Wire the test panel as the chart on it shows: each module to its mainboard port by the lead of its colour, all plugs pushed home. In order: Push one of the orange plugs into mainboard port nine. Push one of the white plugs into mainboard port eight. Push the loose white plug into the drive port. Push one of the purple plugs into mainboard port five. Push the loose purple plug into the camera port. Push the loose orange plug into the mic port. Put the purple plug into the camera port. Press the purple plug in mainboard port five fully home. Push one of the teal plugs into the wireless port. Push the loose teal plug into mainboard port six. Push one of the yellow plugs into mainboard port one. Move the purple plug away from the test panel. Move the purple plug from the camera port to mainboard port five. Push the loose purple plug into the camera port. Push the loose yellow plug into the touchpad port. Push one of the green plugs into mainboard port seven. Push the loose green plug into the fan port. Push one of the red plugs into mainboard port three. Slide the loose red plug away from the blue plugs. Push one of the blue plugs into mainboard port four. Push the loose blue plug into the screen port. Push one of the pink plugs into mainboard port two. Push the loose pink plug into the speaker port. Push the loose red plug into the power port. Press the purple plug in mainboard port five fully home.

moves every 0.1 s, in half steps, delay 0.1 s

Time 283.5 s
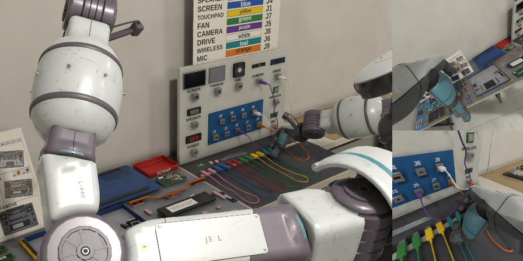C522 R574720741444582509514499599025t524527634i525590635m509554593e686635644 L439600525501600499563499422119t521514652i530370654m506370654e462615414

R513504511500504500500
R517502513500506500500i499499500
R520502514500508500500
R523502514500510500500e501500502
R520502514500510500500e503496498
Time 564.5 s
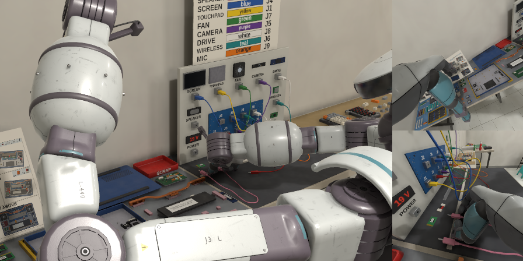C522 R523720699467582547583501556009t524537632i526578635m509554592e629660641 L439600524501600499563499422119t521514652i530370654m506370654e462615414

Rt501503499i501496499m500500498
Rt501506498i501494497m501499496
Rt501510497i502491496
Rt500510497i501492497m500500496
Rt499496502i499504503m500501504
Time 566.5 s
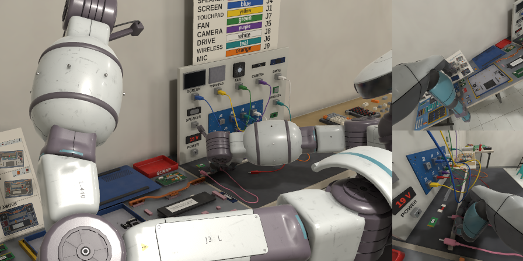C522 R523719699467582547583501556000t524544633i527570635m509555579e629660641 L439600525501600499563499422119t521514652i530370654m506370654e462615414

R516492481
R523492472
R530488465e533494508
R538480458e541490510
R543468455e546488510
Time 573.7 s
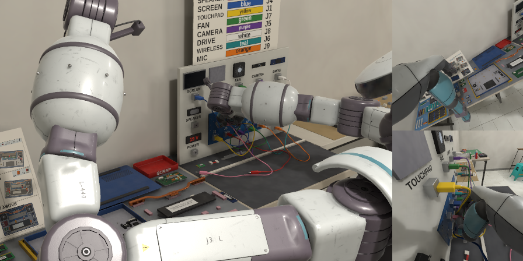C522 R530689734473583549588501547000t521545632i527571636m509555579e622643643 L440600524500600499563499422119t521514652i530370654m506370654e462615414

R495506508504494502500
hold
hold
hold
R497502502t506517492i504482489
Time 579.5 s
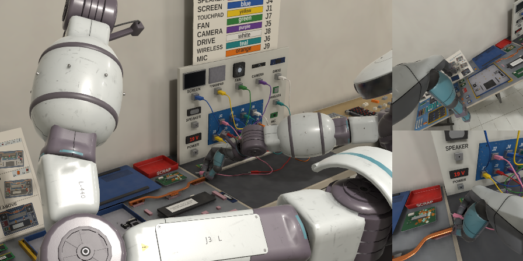C522 R510720690444582490487504599001t524542634i527573635m509554593e655653645 L439600524501600499563499422119t521514652i530370654m506370654e462615414

Rt500504498i500497498m500500499
R499502498500498500500t501508496i501494496m500499496
Rt501505498i501496497
Rm500500496
R500500500m500500496
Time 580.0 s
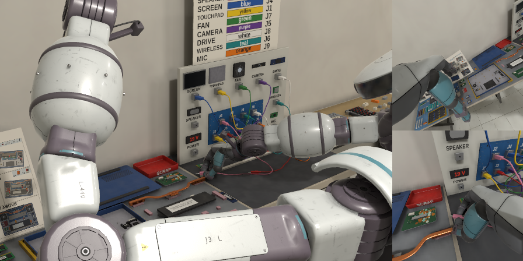C522 R510720690444582489486504599000t524542632i527572635m509554589e655653645 L439600524501600499563499422119t521514652i530370654m506370654e462615414

Rt501503499m500500496
Rm500500496
hold
Rm500500496
hold
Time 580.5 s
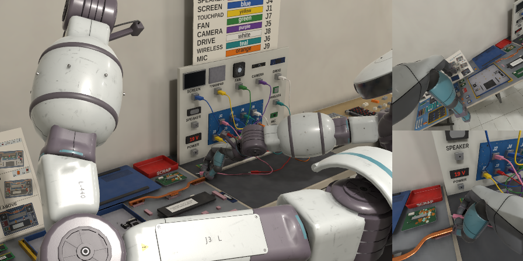C522 R510720690444582489486504599000t524542632i527572635m509554584e655653645 L439600525501600499563499422119t521514652i530370654m506370654e462615414

Rm500500497
R500498500m500501498
hold
R500496500m500502498
R503494501
R503490501
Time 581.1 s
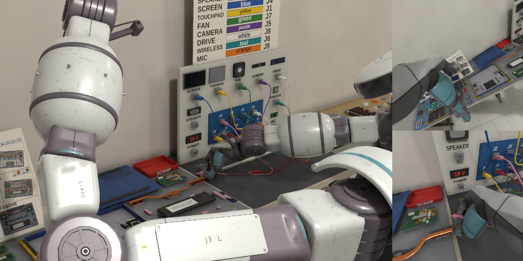C522 R510720690444582489486504599000t524543632i527571635m509556579e655653645 L439600525501600499563499422119t521514652i530370654m506370654e462615414

R504486500t500503499i500496499
R508480498e509484504
R514476496500502500500t501504499e516480504
R521466492500514500500t501505499i501496498
R528458488499526498500i501495498
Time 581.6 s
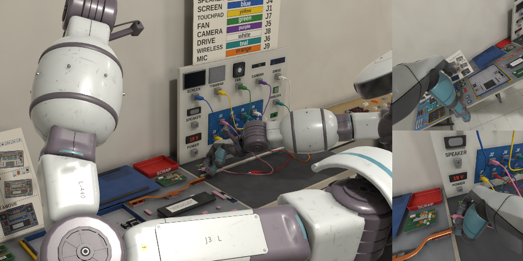C522 R512715690444582490487503599000t524543632i527570635m509556578e657650646 L439600525501600499563499422119t521514652i530370654m506370654e462615414

R534448479500532500500t501505498
R540444469500534500500t501506498i501494497e520484502
R544440461500536500500t501507497i501493496e515480502
R545434459499536498500t501508497i501492496e511480503
R542428461501534497500t502509496i502491495e500476504
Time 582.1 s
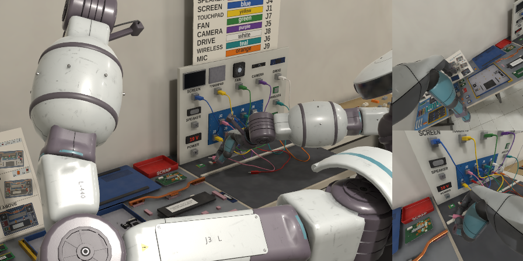C522 R523699683443581508519503598000t524544632i527570635m509556578e664646646 L439600525501600499563499422119t521514652i530370654m506370654e462615414

R535424469501534497500e490472506
R526418484499536498500t502509496i502490495e474470507
R513422502498536497500e458470507
R486452532498536497500e433480505
R460488557499536498500e408496502
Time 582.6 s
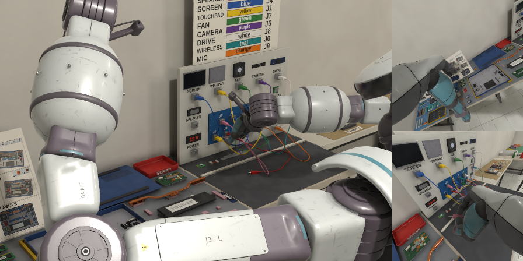C522 R531679680449582526550503587000t524544632i527570635m509556578e656639648 L440600524501600499563499422119t521514652i530370654m506370654e462615414

R448518569501536497500e395508496
R446532570501536497500e393514490
R449532566502534499500e396512486
R453528561502528499500e401510483
R459518555502518499500e424504483
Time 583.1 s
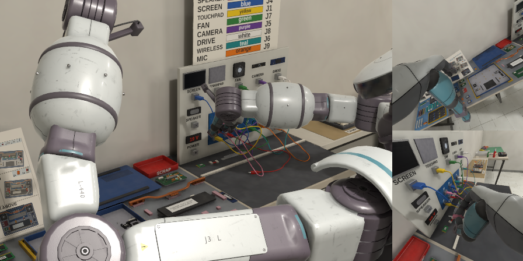C522 R518684699460582541574503567000t524544632i527570635m509556578e629642645 L439600525501600499563499422119t521514652i530370654m506370654e462615414

R464510548e445500487
R470506539e463498490
R476504531
R487502517
hold
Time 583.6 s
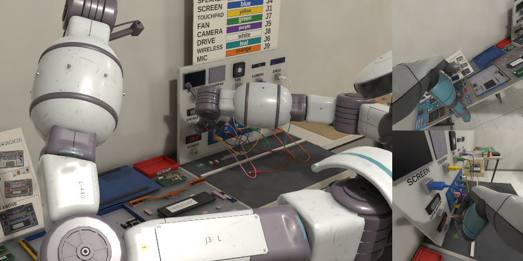C522 R510686710463582543578503563000t524544632i527570635m509556578e618641642 L439600525501600499563499422119t521514652i530370654m506370654e462615414

R500500500501500502500
hold
hold
R491496505500510500500
R484494508500518500500
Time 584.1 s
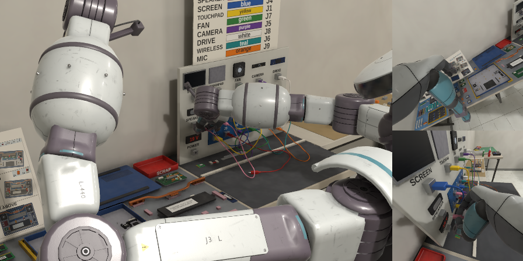C522 R509686710463582543579503562000t524544632i527570635m509556578e617642642 L440600525501600499563499422119t521514652i530370654m506370654e462615414

R484494508
R492498507502504499500
R499500505
R499500503
R499502503
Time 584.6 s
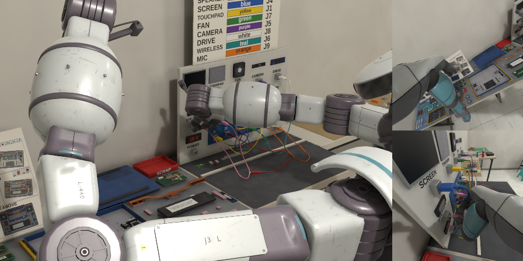C522 R507685712466582546583503556000t524544632i527570635m509556578e611641640 L439600524501600499563499422119t521514652i530370654m506370654e462615414

hold
R499504503
hold
R502504503
R502506503
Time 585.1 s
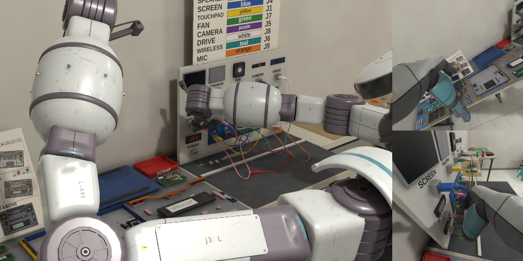C522 R507685712466582547583502556000t523544632i527570635m509556578e611641640 L439600524501600499563499422119t521514652i530370654m506370654e462615414

hold
R499504503
R498500501
hold
R497496499
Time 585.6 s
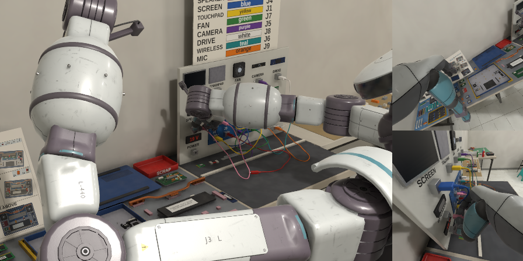C522 R507686713466582547583502556000t524544632i527570635m509556578e611642640 L439600525501600499563499422119t521514652i530370654m506370654e462615414

hold
R496498500
R497500502
hold
hold
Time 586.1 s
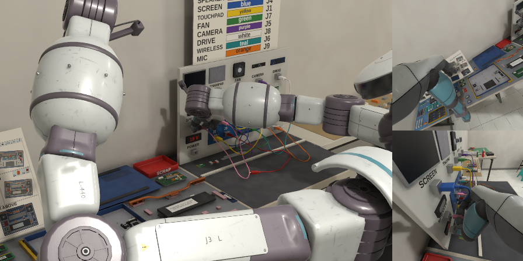C522 R507686713466582547583502556000t524544632i527570635m509556578e611642639 L440600525501600499563499422119t521514652i530370654m506370654e462615414

R497502502501502502500t502512495i502488494m500499501
R497502502504504502500t503518491i504483490
R495502503t503519491i504482489
R492502507
R492502507
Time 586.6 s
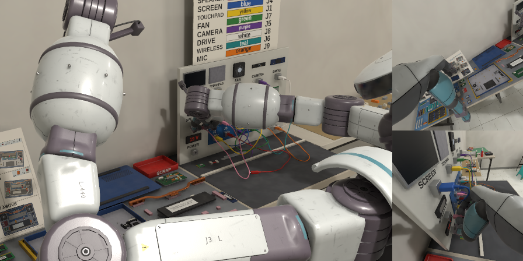C522 R506686714466581548584503554000t523545632i527570635m509555579e610642639 L440600524501600499563499422119t521514652i530370654m506370654e462615414

R492502507
R495502508500496500500
R496502509501492502500
R495504508504494502500
R494506509506500506500e503498501
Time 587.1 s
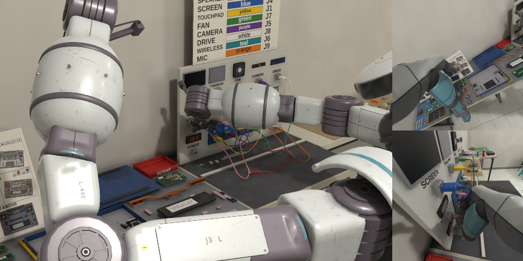C522 R506686715464580548582503556000t522545632i527570636m509555579e610642639 L440600524501600499563499422119t521514652i530370654m506370654e462615414

R491504508505508504500
R488504507500514500500
R486502508491510494500
R489498509487504489500
R490500511494496494500
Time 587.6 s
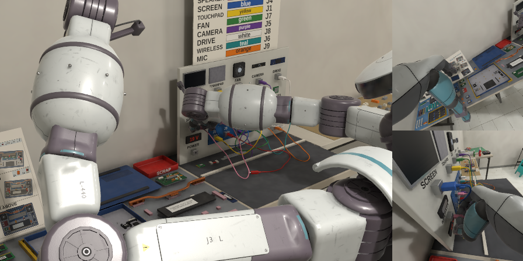C522 R505686715468581550586503551000t522546632i527570636m509555579e604641637 L440600524501600499563499422119t521514652i530370654m506370654e462615414

R495502510503492501500
R496502509504494502500
hold
hold
R496502505
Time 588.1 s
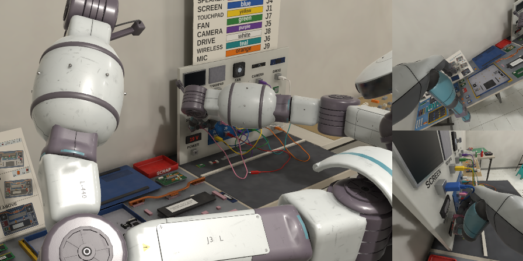C522 R504686715467581549584502554000t522546632i527570636m509555579e606641638 L440600524500600499563499422119t521514652i530370654m506370654e462615414

R498500501t504513494i503486492m500500503
R500500500t503503499i501497497m500499508
R501498497t502496501i499504500m500499511
R505496492t502495501i499506500m500500508
R512490486t501497501i499503500m500500506
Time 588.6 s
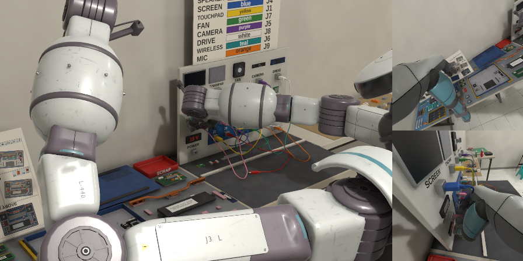C522 R505686715467581549584502554000t524543633i527573635m509554589e608641638 L439600525501600499563499423119t521514652i530370654m506370654e462615414

R522482475t500497501i499504500
R529476466t500498500i500502500e543490516
R533480461i500501500e545490517
R538486458500498500500e550496517
R544488452500488500500e571500520
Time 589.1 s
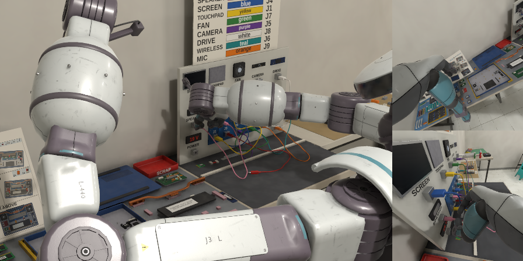C522 R512681706466580549584502554006t524540633i526577635m509554593e619640643 L440600524501600499563499422119t521514652i530370654m506370654e462615414

R551490446499478498500e591500522
R565494442499474498500e608500521
R572496442499472498500t500502500i500498500e613500516
R576504444499470498500t500505500i501495500e618500510
R578510448499470498500e624498504
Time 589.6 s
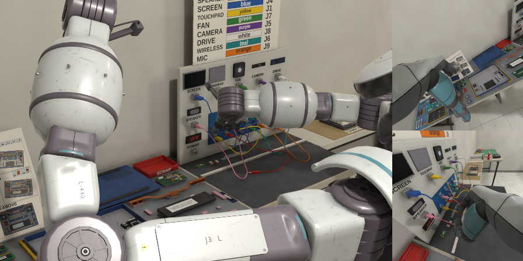C522 R526679693458580543573501569005t524540633i526577635m509554593e642640647 L439600525501600499563499422119t521514652i530370654m506370654e462615414

R582516455499470498500t500504500i501495500
R584522461498470497500i500495500
R583534475498470497500t500503500i500495500
R581544491499468498500t499503500i500495500e625496475
R575556508500468500500t500504500
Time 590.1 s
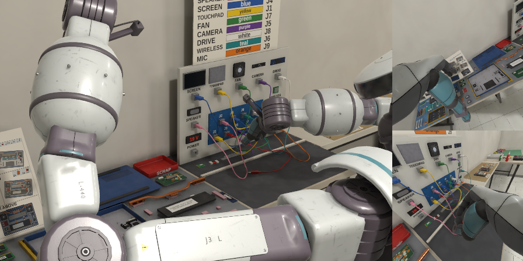C522 R548684681450581530551499586000t525546633i527569636m509554593e674641646 L439600524501600499563499422119t521514652i530370654m506370654e462615414

R570562523498470501500t500499500i500504500
R558568535497470499500t500494500i499508500
R548570544500470500500t500490500i499511500
R530568545502470499500t500491500i499509500e544502480
R511562545502470499500t500495500e520502490
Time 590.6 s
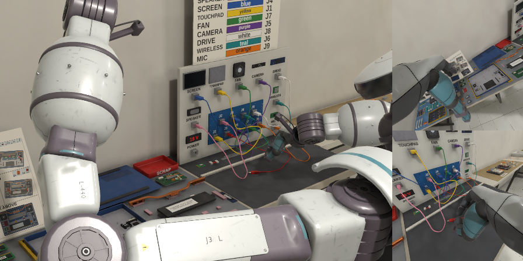C522 R564701687444582515525499597001t524542633i527574636m509554593e700642638 L440600524501600499563499422119t521514652i530370654m506370654e462615414

R490550541500470500500e502504499
R477542535500474500500e487504506
R474528527501484502500
R479522520
R487512510
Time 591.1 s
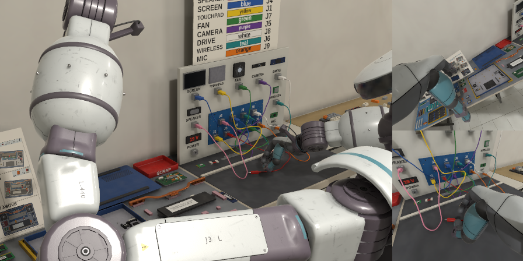C522 R561714696443582502501499600009t524537633i526579636m509554593e700643638 L439600525501600499563499422119t521514652i530370654m506370654e462615414

hold
hold
hold
R501500502
hold
R501500502
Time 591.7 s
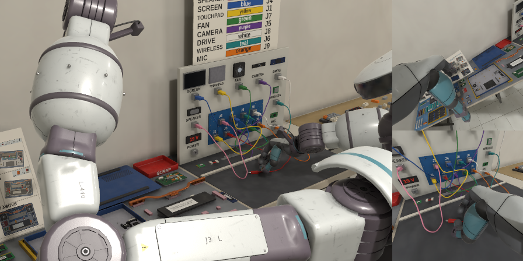C522 R560715698443582502501499600009t524537633i526579636m509554593e698644638 L439600525501600499563499422119t521514652i530370654m506370654e462615414

R501500502
hold
hold
R486510497500494496500
R474522495499490491500
R476524496
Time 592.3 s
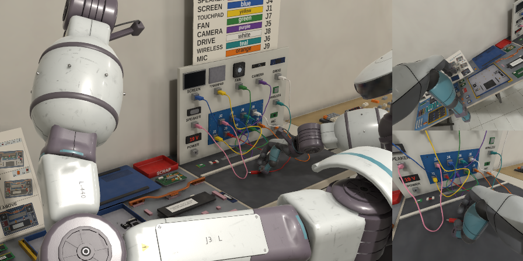C522 R558717697444583500498499600009t524537633i526579636m509554593e697644639 L440600524501600499563499422119t521514652i530370654m506370654e462615414

R485522498
R495516499
R497510499
hold
hold
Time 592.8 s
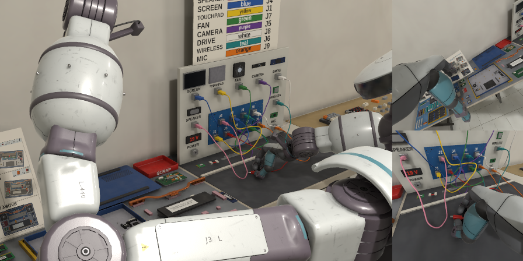C522 R556721697446584499497499600009t525538633i526579636m509554593e693647640 L440600524501600499563499422119t521514652i530370654m506370654e462615414

Rt499502501i500498500
Rt499505501i500495500
Ri500495500
R500506500i501495500
Rt500503500i501495500
Ri501495500
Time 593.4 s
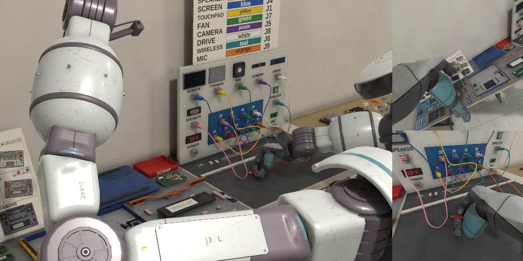C522 R555721696446584499497499600002t525542634i527574636m509554593e693647640 L439600524501600499563499422119t521514652i530370654m506370654e462615414

Rt499503500i500495500
Rt499500499i500498499
Rt500504498i501496497m500500497
Rt500507496i502493495m500499496
Rt500508496
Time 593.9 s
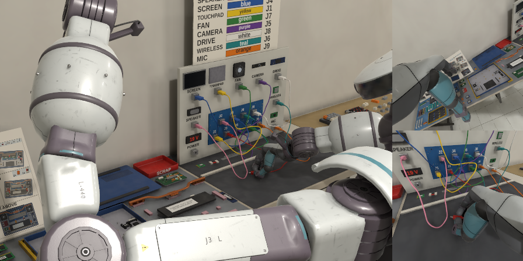C522 R555721697446584499497499600000t525543633i527570635m509554591e693647640 L439600524501600499563499422119t521514652i530370654m506370654e462615414

Rt500509497i501492496m500500496
Rt500508497m500500496
Rm500500496
Rm500500496
hold
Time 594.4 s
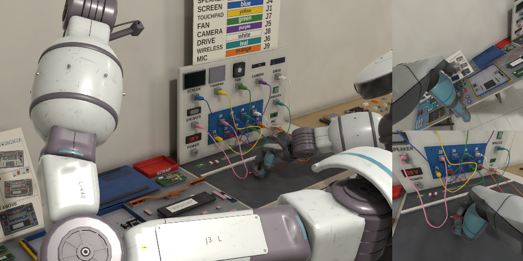C522 R555721697446584499497499600000t525544633i527570635m509554585e693647640 L439600524501600499563499422119t521514652i530370654m506370654e462615414

Rm500500496
hold
R500500500
R500498500m500502498
R501494502t500507497i501493496
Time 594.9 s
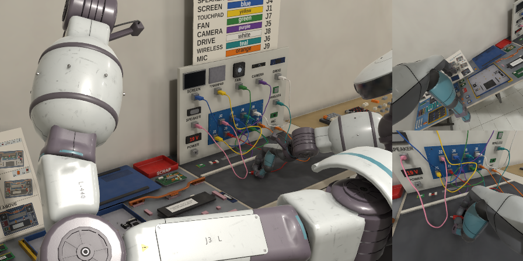C522 R555721697446584499497499600000t525544633i527570635m509554580e693647640 L439600524501600499563499422119t521514652i530370654m506370654e462615414

R503490498t500504499i501495498
R508492490t500503499i501496498
R513494483
R517496474
R513494464e522490494
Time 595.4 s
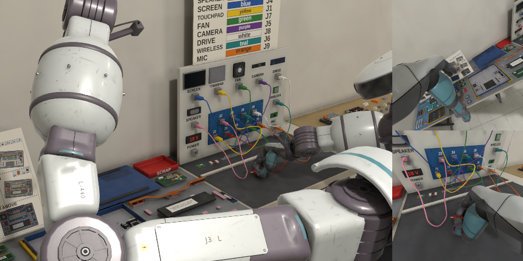C522 R558719694446584499497499600000t525543633i527570635m509556579e697646639 L439600525501600499563499422119t521514652i530370654m506370654e462615414

R501496452
R486494446
R472494442499506498500
R460494442499514498500e467514511
R451498446500524500500e440520517
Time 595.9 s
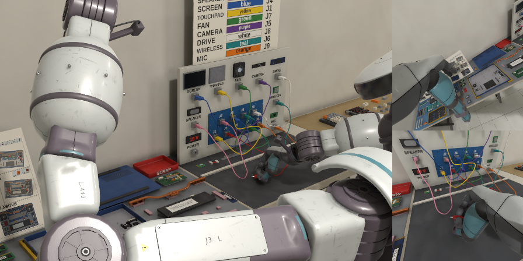C522 R556718682446584500499499600000t525543633i527570635m509556579e697646639 L440600524501600499563499422119t521514652i530370654m506370654e462615414

R444500450498534501500t501505498i501495497e419528521
R439500457498538501500t501506498i501494497e398534520
R434500468500538500500i501493496
R429500480499538498500t501507497i501492496
R427502491499540498500t501508497
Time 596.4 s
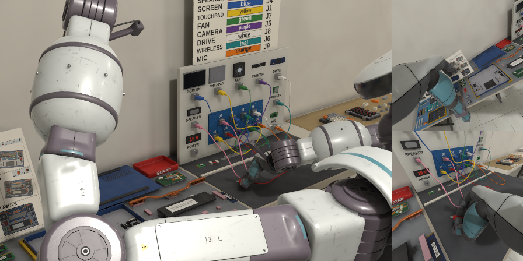C522 R539717670448583517532500595000t525544633i527570635m509556579e669656643 L439600525501600499563499422119t521514652i530370654m506370654e462615414

R432502511499540498500e377524502
R440504532500540500500e386516497
R452502548502540499500e397512492
R463504558502540499500e407512489
R470506563500540500500e415510486
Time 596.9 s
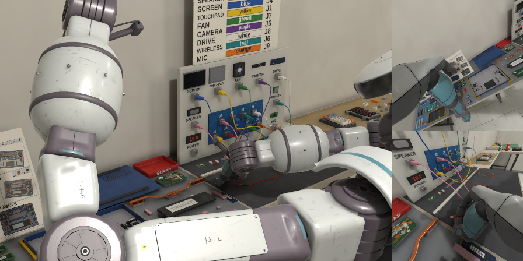C522 R525717676456584533561501579000t525544633i527570636m509556579e645660643 L439600524501600499563499423119t521514652i530370654m506370654e462615414

R476506561500536500500e422508487
R480504556500526500500t501509496i502490495e439502488
R484504547500514500500e455498492
R486502539
R488504526
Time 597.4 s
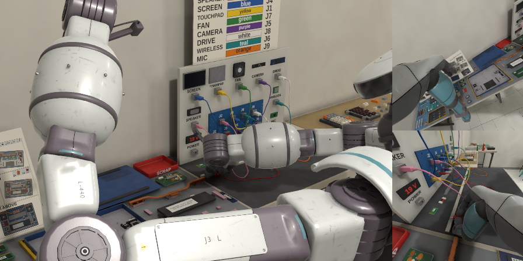C522 R519719692466584543580501560000t525544633i527570636m509556579e627662639 L439600525501600499563499422119t521514652i530370654m506370654e462615414

R493502516
Rt500508497i501492496
Rt500505498i501494497
Rt500504499i501495498
hold
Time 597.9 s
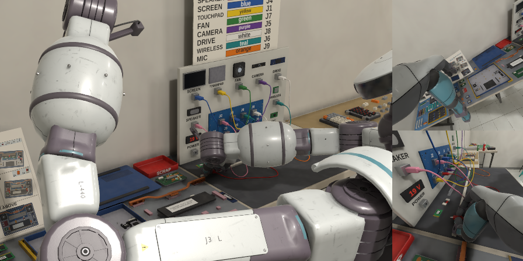C522 R517719695467584543580501560000t524544633i527570636m509556579e624662639 L439600524501600499563499422119t521514652i530370654m506370654e462615414

Rt500504498
hold
R502502496
R503502493500502500500t500504499i500496498m500500502
Rt500501500i500501499m500499506
